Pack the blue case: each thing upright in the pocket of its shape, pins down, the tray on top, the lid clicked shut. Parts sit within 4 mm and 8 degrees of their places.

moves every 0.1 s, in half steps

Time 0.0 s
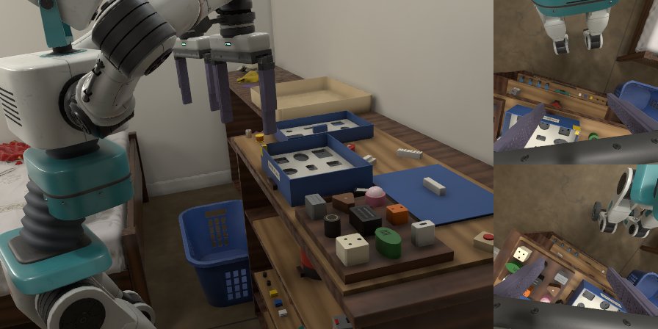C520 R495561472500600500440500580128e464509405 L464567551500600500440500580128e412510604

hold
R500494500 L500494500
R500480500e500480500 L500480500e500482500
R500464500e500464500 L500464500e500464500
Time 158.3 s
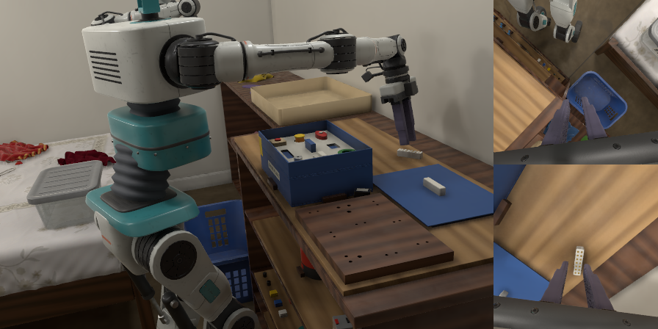C520 R605612570514598486567501574032e548537521 L452575659500600500409500543025e378518668

R512510502
hold
hold
R501504503
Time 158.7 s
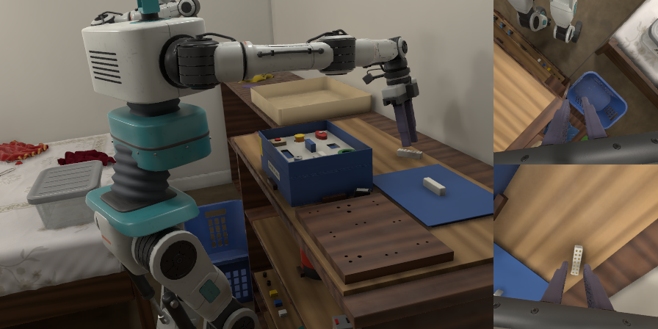C520 R606613570515598486566500575032e548538522 L452575659500600500409500543025e378518668

R501512503
R501524503
R502532501
R500528500
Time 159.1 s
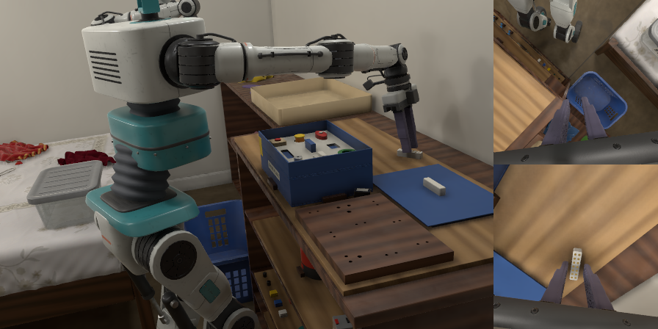C520 R606618570515598486566500575032e547540524 L452575659500600500409500543025e378518668

R500516500501500498468
R500506500
hold
hold
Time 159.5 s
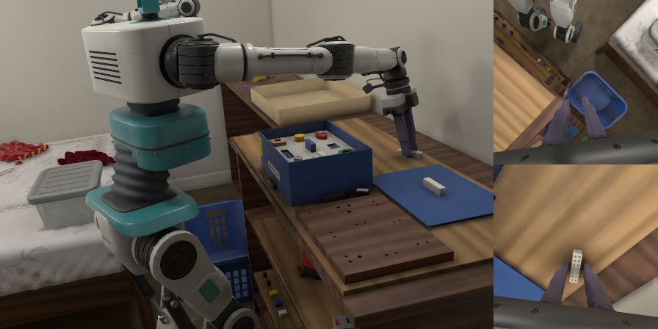C520 R606619570516598486566499575022e547541523 L452575659500600500409500543025e378518668

hold
hold
R500498500
R500488500
R498470499
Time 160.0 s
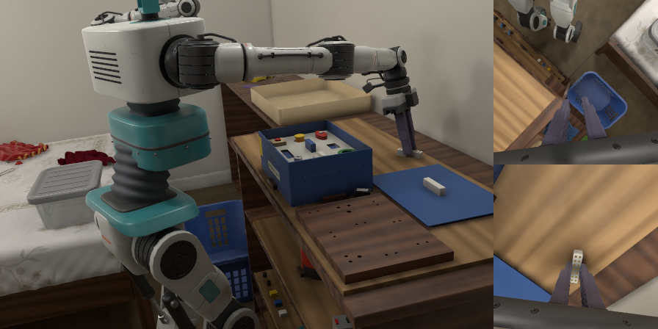C520 R606619570516598486566499575017e547541523 L452575659500600500409500543025e378518668

R492432497
R481398494499504502500
R454388486499510502500
R427392477499514502500
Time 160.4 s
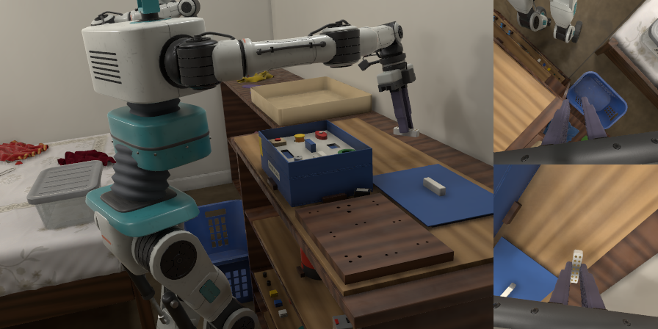C520 R601600569516598486569499573017e550531515 L452575659500600500409500542025e378518668

R403410469499520502500
R384434462499524502500
R374462461497526503500
R372486460497526503500e499488449
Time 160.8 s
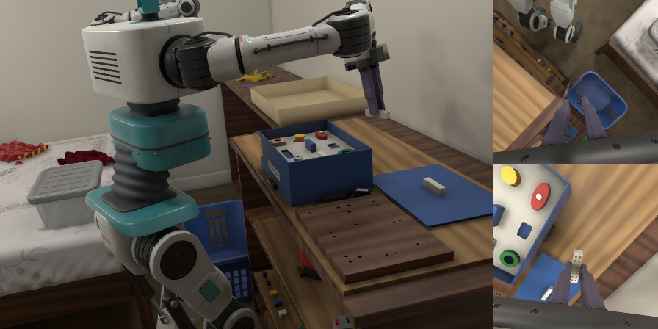C520 R581585562515598485578498563017e551525499 L452575659500600500409500543025e378518668

R372498460499528504500
R372502460499528504500e496484463
R372502460499526504500e495480471
R370502460499526504500e496490480
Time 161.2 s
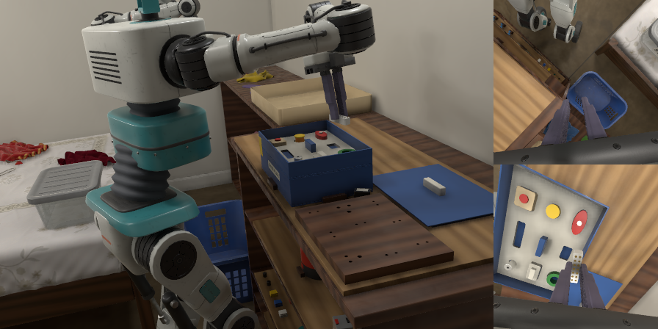C520 R551584553511598482590498544017e550521490 L452575659500600500409500543025e378518668

R370502460499528504500e498496487
R374502461499528504500e499494497
R388508468499524504500e501494503
R411516476499518504500
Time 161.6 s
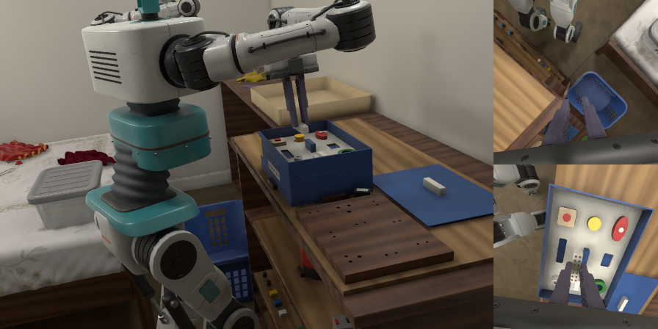C520 R525585545507598480596498527017e550520489 L452575659500600500409500543025e378518668

R444536483499512504500
R475558493
R494558500
R499540502
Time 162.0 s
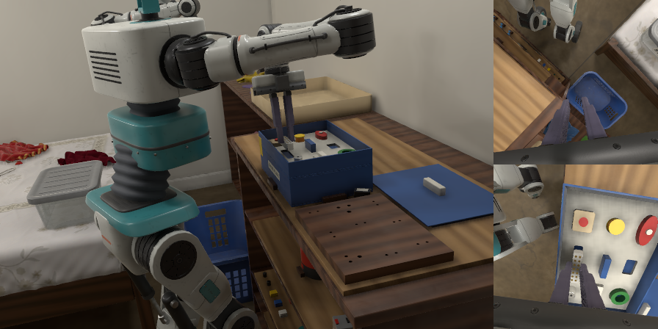C520 R517594542505598479598500522017e551524491 L452575659500600500409500543025e378518668

R500520500
hold
R500502500
hold
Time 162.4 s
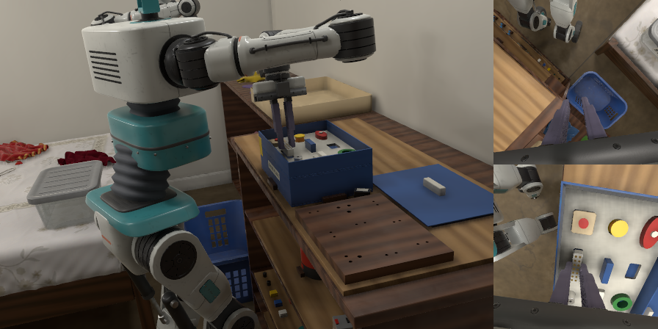C520 R517597543504598479598500522017e551526491 L452575659500600500409500543025e378518668

hold
R500502500
R500506500500498500500
R500510500
R500510500
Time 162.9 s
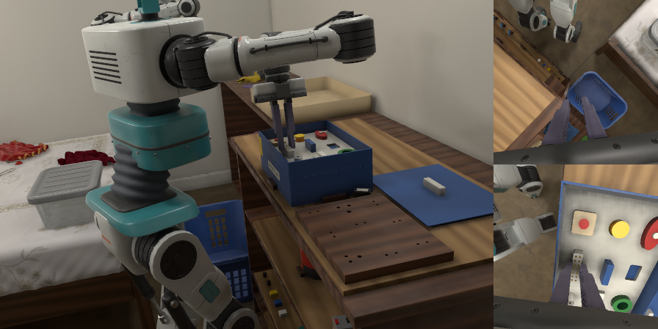C520 R517599543505598479597500522017e551527491 L452575659500600500409500542025e378518668

R500510500
R500510500
R500508500
hold
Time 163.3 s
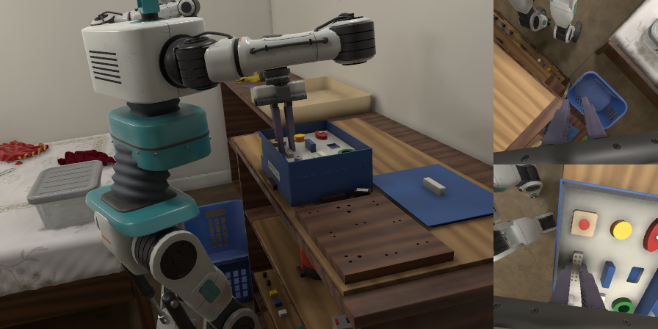C520 R517600543505598479597500523017e551527491 L452575659500600500409500543025e378518668

hold
R500500500
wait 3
R500500500500500500510
R500500500500500500506
hold
hold
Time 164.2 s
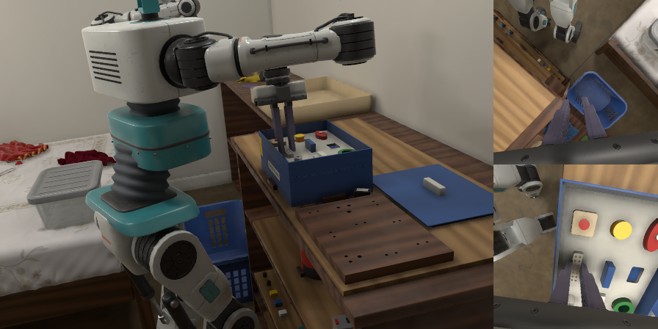C520 R517600543505598479597500523017e551527491 L452575659500600500409500543025e378518668

hold
R500490500
R500474500
R500452500
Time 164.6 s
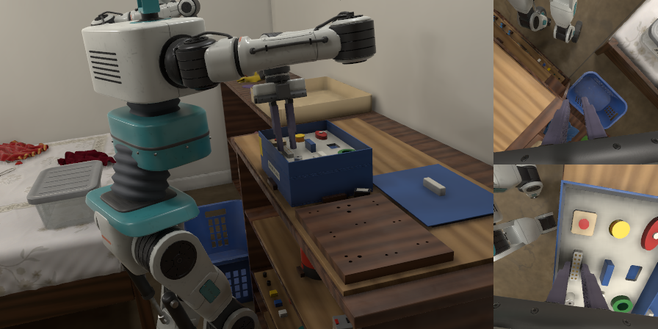C520 R517598543505598479597500523023e551526491 L452575659500600500409500543025e378518668

R501438498500500500508
R507452492502502501500
R518478483504504501524
R543494462510510501500
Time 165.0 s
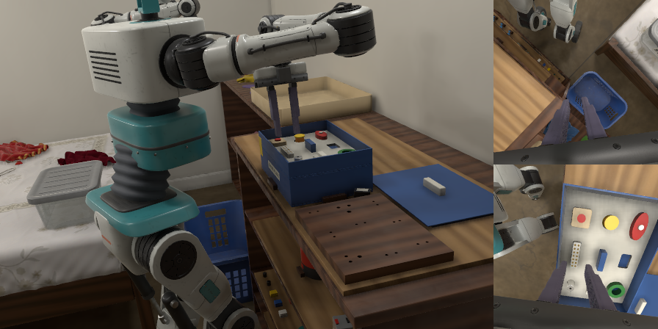C520 R519588541504598481598500521047e550522486 L452575659500600500409500543025e378518668

R568500439516514503500
R581502424520516503500
R587500420523518501500
R589500418521520501500
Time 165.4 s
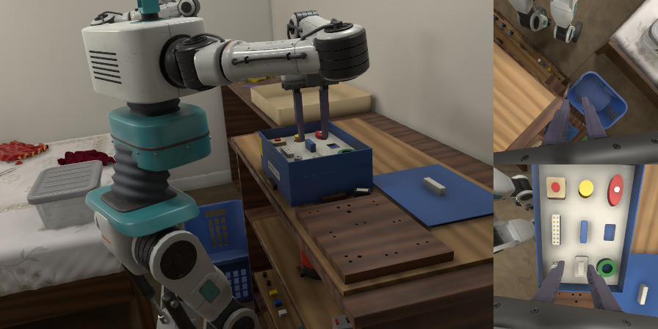C520 R536588526500600496600500509047e537528454 L452575659500600500409500543025e378518668

R591500419521520501500
R588500422522518499500
R580504428520516498500
R558520448513512498500
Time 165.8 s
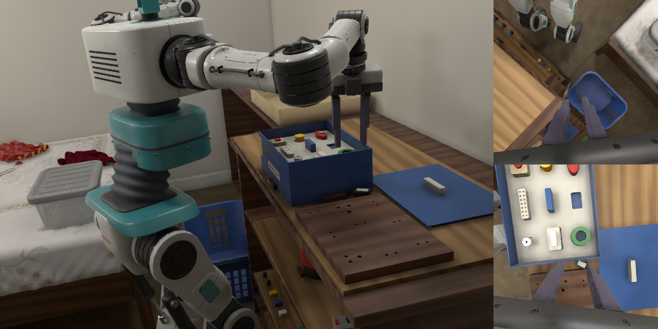C520 R552588511500599511600500497047e518532436 L452575659500600500409500543025e378518668

R533540471507508498500e472510484
R515560488e487508494
R505568498e494502498
R502554501e497498501
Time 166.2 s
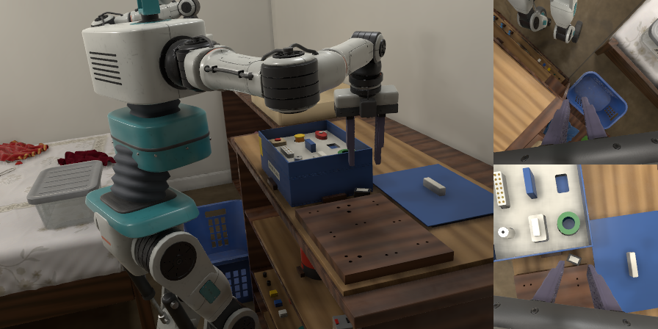C520 R559600505501599516600500492047e515533433 L452574659500600500409500542025e378519668

R500532500e498502499
R500514500
hold
hold
R499502502
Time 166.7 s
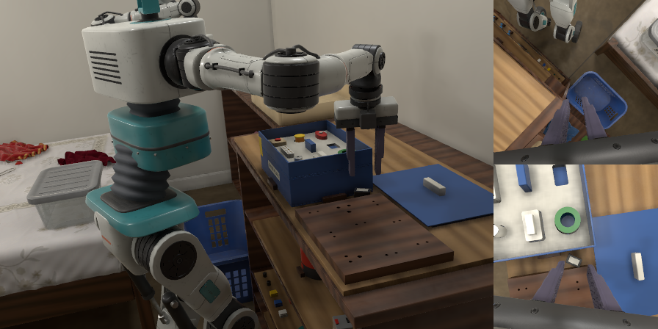C520 R559605505501599515600500492047e515534433 L452575659500600500409500543025e378518668

R499506504500502500500
R497516509500504500500
R495524513500504500500
R496528511500504500500
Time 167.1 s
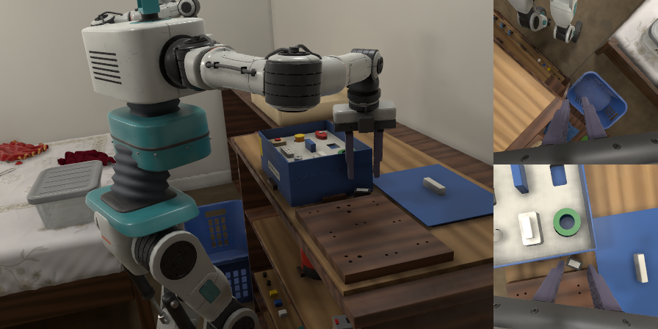C520 R558608507502599515599500490047e516533434 L452575659500600500409500542025e378518668

R497528508
R499528504
R499528502
R501528503
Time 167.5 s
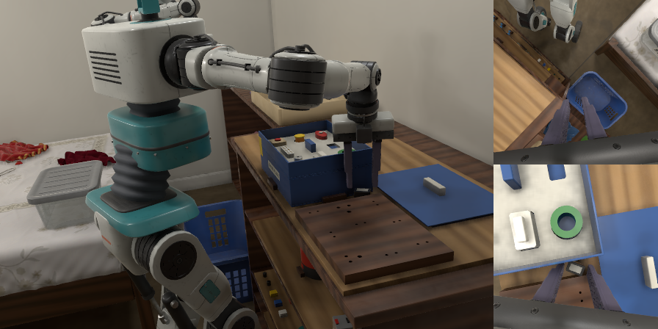C520 R558614508502599515599500489047e518533435 L452575659500600500409500543025e378518668

R501526503
R499518502
R500510500
hold
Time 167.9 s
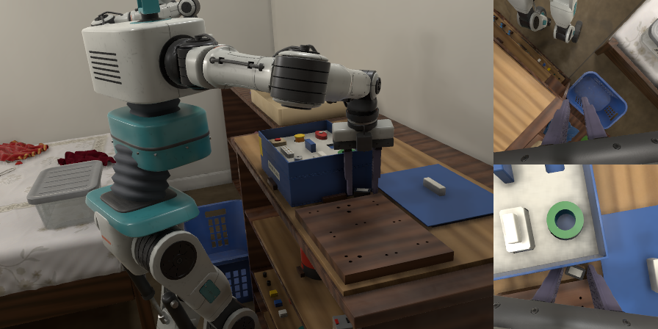C520 R558618508502599515599500489047e519533436 L452575659500600500409500543025e378518668

hold
R500500500500502500460
R500500500500502500460
R500500500500500500460
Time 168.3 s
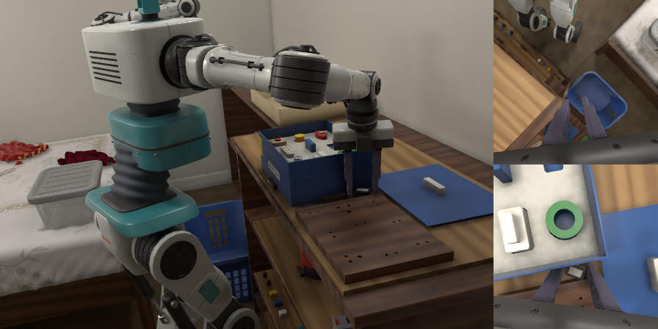C520 R558618508502599515599500488046e519533436 L452575659500600500409500543025e378518668

hold
R500500500500500500460
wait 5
R500490500
R501474498
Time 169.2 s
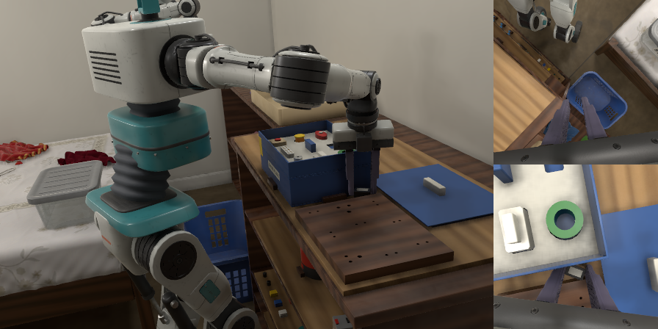C520 R558618508502599515599500488040e518533436 L452575659500600500409500543025e378518668

R502446494
R501420490
R501406490
R501402492
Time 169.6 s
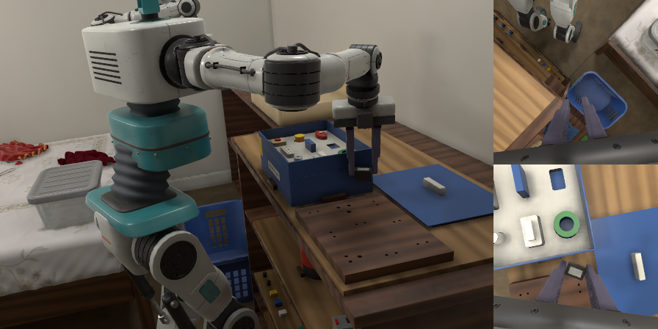C520 R558602506502599516599499488040e515533433 L452575659500600500409500543025e378518668

R499406496
R500414500
R500442506500502500500
R497470514500508500500
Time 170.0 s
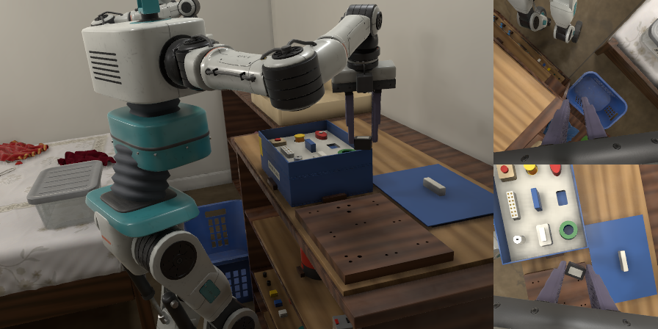C520 R558584506503599516599499487040e516532434 L452575659500600500409500542025e378518668

R493490540500524500500
R487498569500542500500
R483500593500556500500
R481500604502564501500e572482569
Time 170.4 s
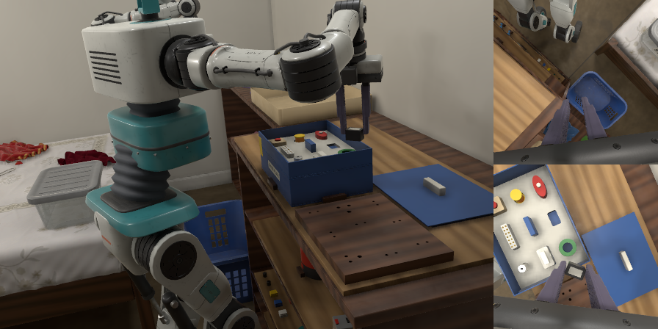C520 R556583520507599514592499460040e526531441 L452575659500600500409500543025e378518668

R481500604502568501500e574476580 Le501494498
R480502601502568501500e569472589
R481510593501566498500e562480595
R482526583502560501500e550490589
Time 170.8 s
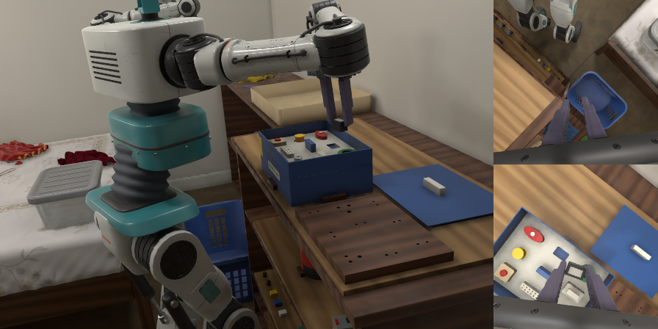C520 R552584541513599509561499421040e541526461 L452575659500600500409500543025e378517668

R488546559502542501500
R493558532502522501500
R498548512503510499500
R499530502
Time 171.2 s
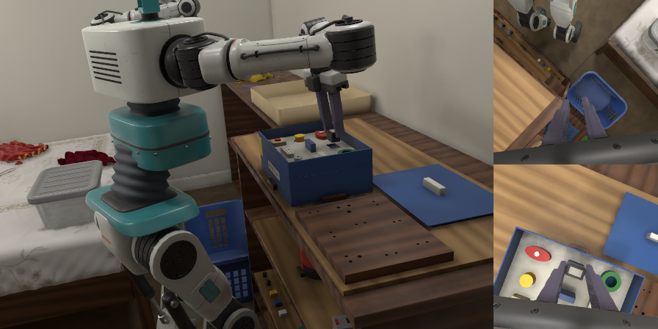C520 R550594550514599506543500410040e546528471 L452575659500600500409500543025e378518668

hold
hold
R500500500
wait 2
R500504500
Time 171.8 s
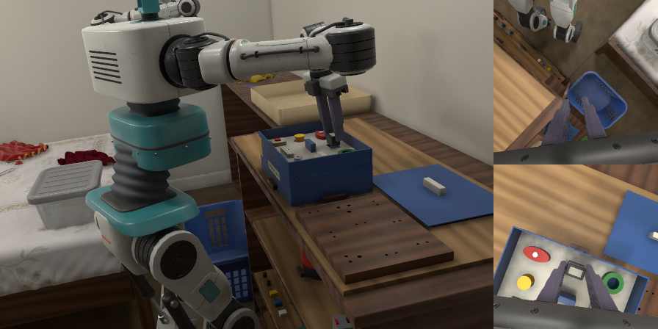C520 R550596550515599507543500410040e546528471 L452575659500600500409500542025e378518668

R500506500
R500508500
R499508502500502500500
R499508502
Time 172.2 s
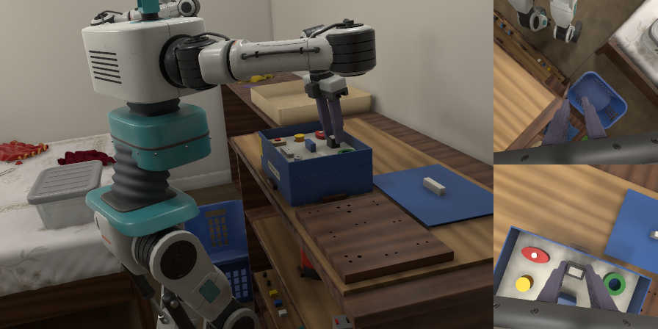C520 R550598550515599507542500409040e546529471 L452575659500600500409500542025e378518668

R500508500
R500508500
R500508500
hold
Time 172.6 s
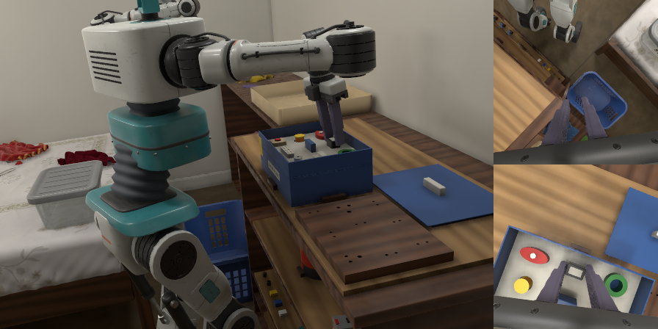C520 R550599550515599507542500409040e546530471 L452575659500600500409500543025e378518668

hold
R500502500500500500510
R500502500500500500506
hold
hold
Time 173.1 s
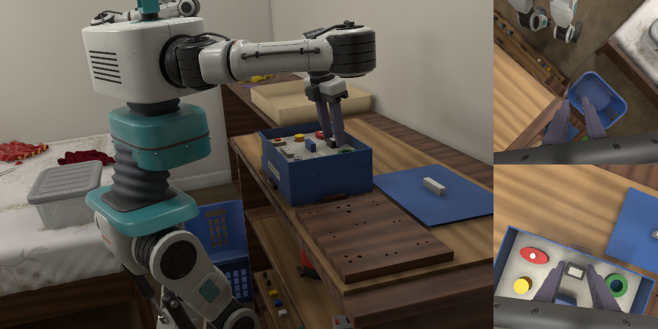C520 R550600550515599507542500409046e546530471 L452575659500600500409500543025e378518668

R500492500
R500476500
R501458498500498500500
R504444495500496500500
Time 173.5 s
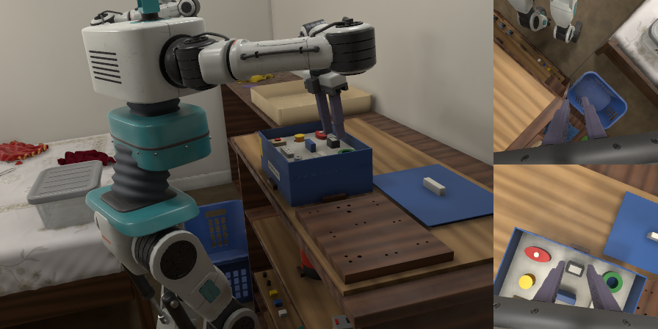C520 R550593550515599507543500410046e546528471 L452575659500600500409500542025e378518668

R522452480499482502495
R551476456497462503500
R575494435494444506494
R588500422494432506500
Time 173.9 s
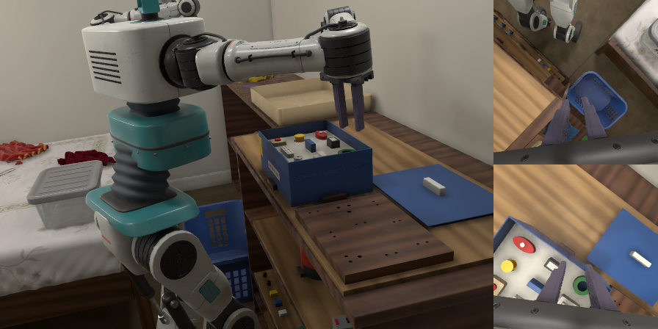C520 R562588540509599508569500428040e542528462 L452575659500600500409500543025e378518668

R594504416494426506500
R596510412492422504500e483500475
R597528413490422503500
R599556414489424501500
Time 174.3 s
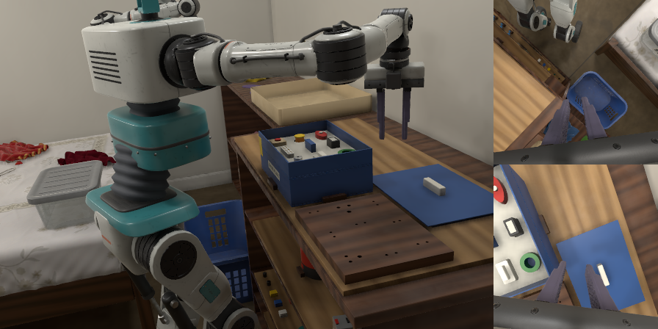C520 R583592521500600505597501477040e538529456 L452575659500600500409500543025e378518668

R594578416490428499500
R585584424492434497500
R564572444492450497500
R536548470495472496500
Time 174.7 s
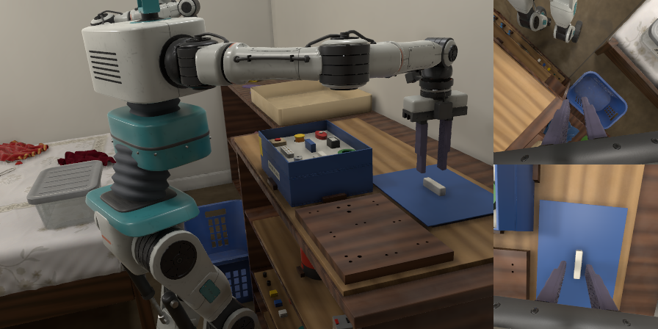C520 R599608506499600500598501518040e540533459 L452575659500600500409500543025e378518668

R514524490497488497500
R504508499499496497500
hold
hold
hold
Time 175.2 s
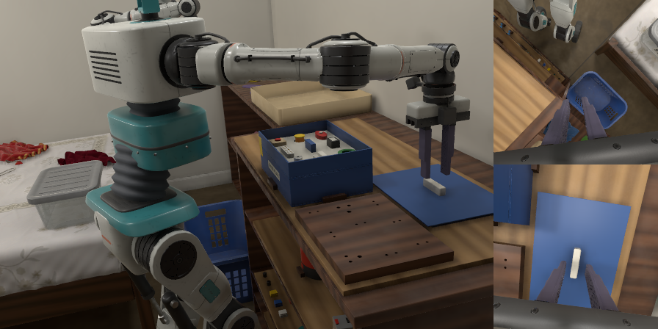C520 R600610506500600500598500521040e541533460 L452575659500600500409500543025e378518668

R499506502
R497516503
R497530501
R500540500
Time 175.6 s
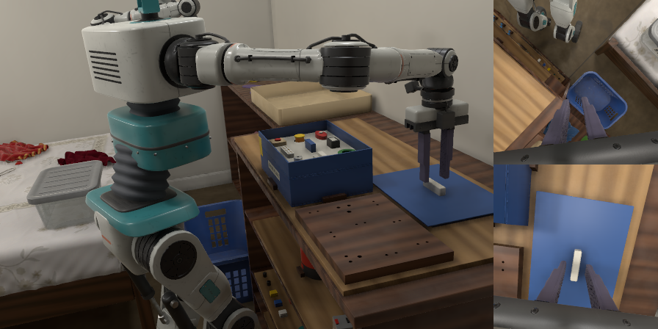C520 R600614506500600500598500521040e541534460 L452575659500600500409500543025e378518668

R500534500
R502520501
R500508500
hold
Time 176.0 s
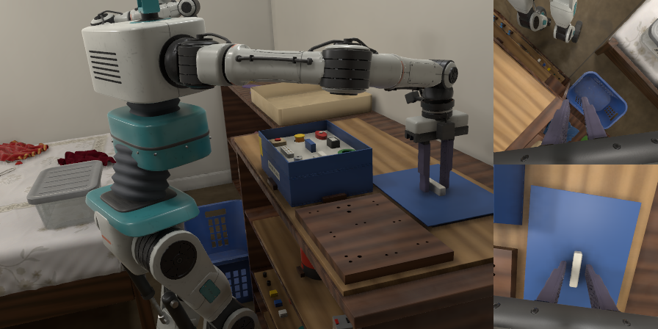C520 R600619506500600500598500521040e541536461 L452575659500600500409500543025e378518668

hold
R502500501500500500460
hold
hold
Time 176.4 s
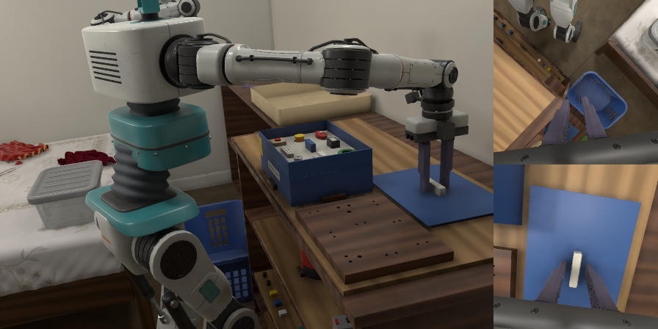C520 R600619506500600500598500521040e541536461 L452575659500600500409500543025e378518668

hold
hold
hold
hold
R500492500
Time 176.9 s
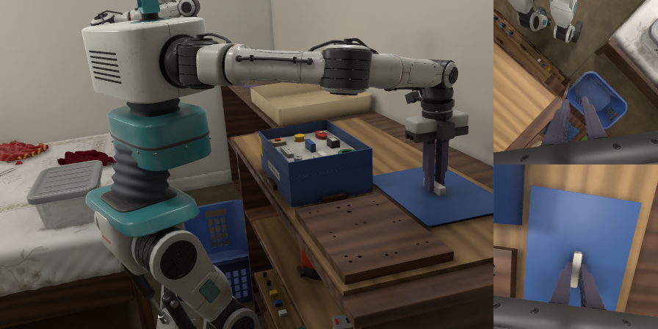C520 R600619506500600500598500521015e541536461 L452575659500600500409500543025e378518668

R500480500
R500454500
R498432499
R500418500e496474492 Le500500500
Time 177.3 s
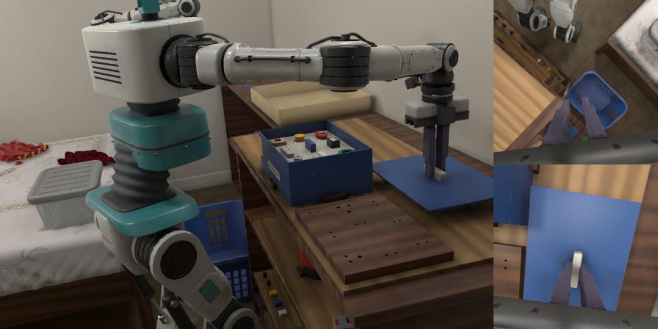C520 R600608506500600500598500521015e541534460 L452575659500600500409500542025e378518668

R500412500
R499412502
R497416501
R494428504
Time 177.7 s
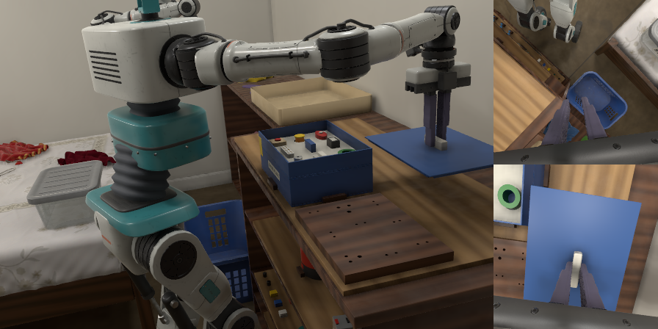C520 R599589506500600500598500521015e540529460 L452575659500600500409500543025e378518668

R487446508
R466470520
R445488532
R433496541
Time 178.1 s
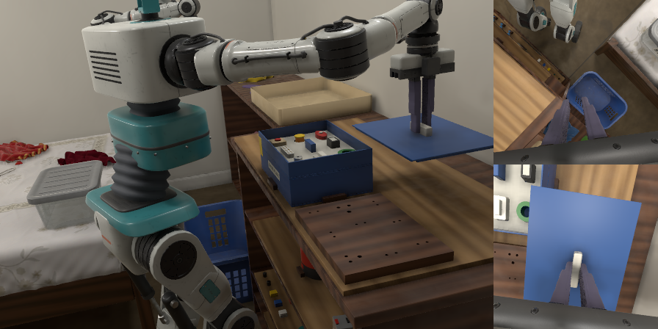C520 R591584511501600499598499521015e539527458 L452575659500600500409500543025e378518668

R428498545
R425500546
R423500546
R424500544e498492499
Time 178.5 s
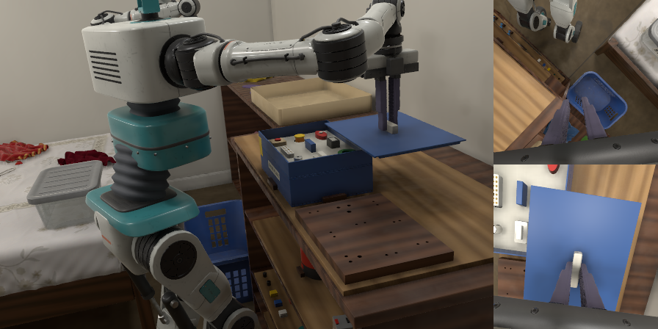C520 R574584521501600499598499521015e538528456 L452575659500600500409500543025e378518668

R426500544
R425498546
R424500548
R425500546
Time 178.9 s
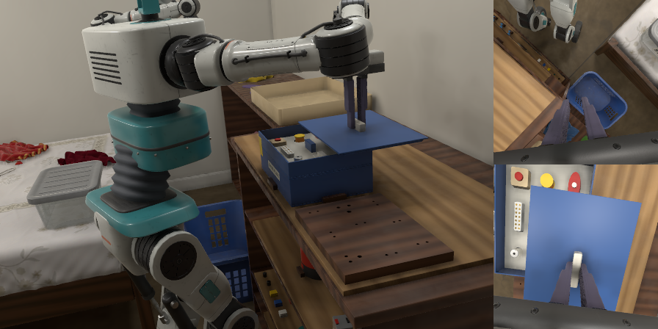C520 R558584531501600499598499521015e540526459 L452575659500600500409500542025e378518668

R425500546
R423498546
R426498544
R428500543
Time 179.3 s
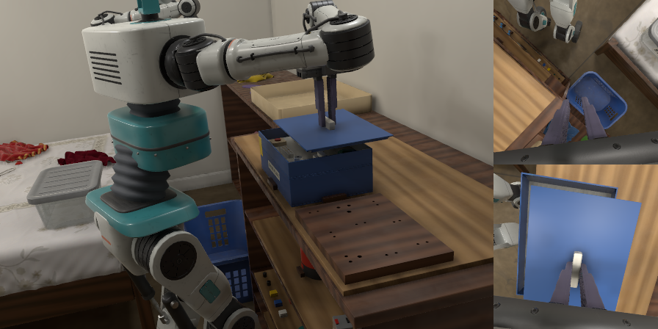C520 R542584541501600499598499521015e543525466 L452575659500600500409500543025e378518668

R436502539
R454508529
R473516516502498501500e506496515
R487522506
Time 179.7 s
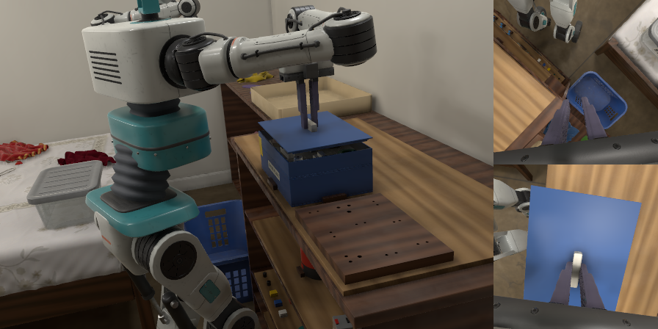C520 R533587546501600500598499522015e546524472 L452575659500600500409500543025e378518668

R497520501
R500512500
hold
R500500500
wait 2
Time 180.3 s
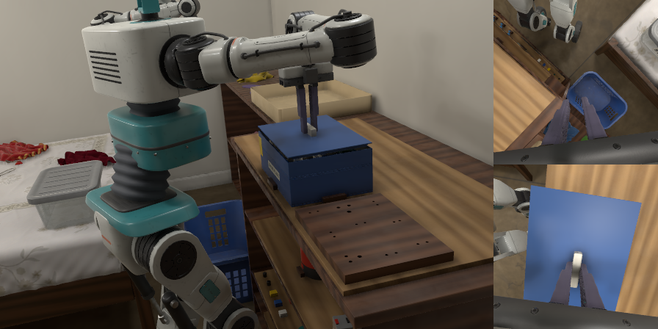C520 R533589546500600500598499522015e546525472 L452575659500600500409500543025e378518668

R500502500
R501504498
R501506498498500499500
R500508500
